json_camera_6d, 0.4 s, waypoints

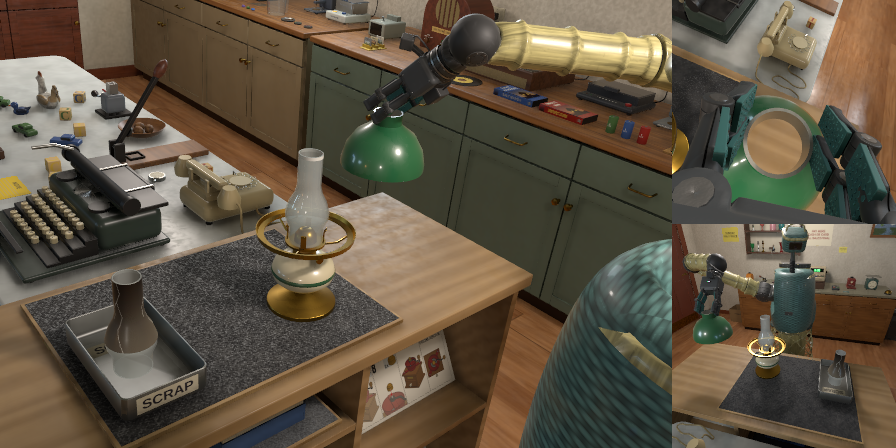R 99 -231 1298, -59 35 72, 66 -30 69, 58. Camera 742, 8 -88 -47
{"arm": {"position": [0.099, -0.231, 1.298], "rotation": [-0.458, -0.887, 0.058, 0.662, -0.297, 0.688], "gripper": 0.058}}

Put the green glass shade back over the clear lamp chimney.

{"arm": {"position": [0.063, -0.288, 1.199], "rotation": [-0.489, -0.872, 0.016, 0.601, -0.323, 0.731], "gripper": 0.046}}
